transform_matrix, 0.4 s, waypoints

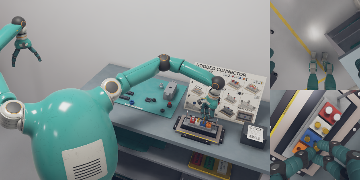R -151 -713 98, 10 0 -100, 98 -20 9, 0, tips 0 -7 145, 12 11 146, -12 1 144. L 552 98 273, 0 0 -100, 0 -100 0, 126, tips 0 75 145, 12 -74 147, -12 -74 147. Base. Camera -999 208 1031, 73 -40 -55, -46 -89 4
right matrix: 0.196 0.976 0.095 -0.151 0.980 -0.197 0.004 -0.713 0.023 0.093 -0.995 0.098; gripper: 0.000; thumb: 0.000 -0.007 0.145; index: 0.012 0.011 0.146; middle: -0.012 0.001 0.144
left matrix: 1.000 -0.001 0.001 0.552 -0.001 -1.000 0.000 0.098 0.001 0.000 -1.000 0.273; gripper: 0.126; thumb: 0.000 0.075 0.145; index: 0.012 -0.074 0.147; middle: -0.012 -0.074 0.147
base: 0.000 0.000 0.000

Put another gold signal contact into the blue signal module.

right matrix: 0.196 0.976 0.096 -0.151 0.980 -0.197 0.005 -0.712 0.024 0.093 -0.995 0.089; thumb: 0.000 0.003 0.140; index: 0.012 -0.004 0.140; middle: -0.012 -0.002 0.142
